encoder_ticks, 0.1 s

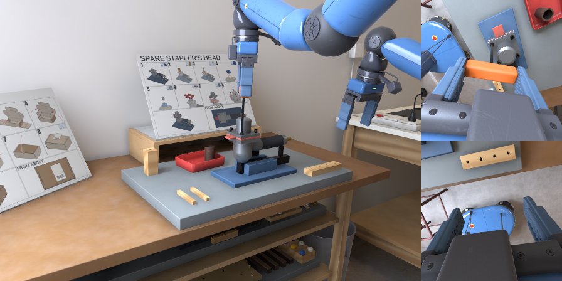R joints -8 4 109 -2 -102 9, 489 -165 203, 20 -1 -98, -3 -100 0, 94. L joints -11 41 69 0 -110 67, 649 106 292, 0 0 -100, 83 -56 0, 75. Torso joints 845. Base. Camera -100 740 419, 79 -56 -27, -57 -82 2
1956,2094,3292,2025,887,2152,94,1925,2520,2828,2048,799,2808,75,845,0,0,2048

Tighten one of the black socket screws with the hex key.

1956,2095,3292,2025,887,2152,94,1925,2518,2828,2049,800,2533,65,845,0,0,2048
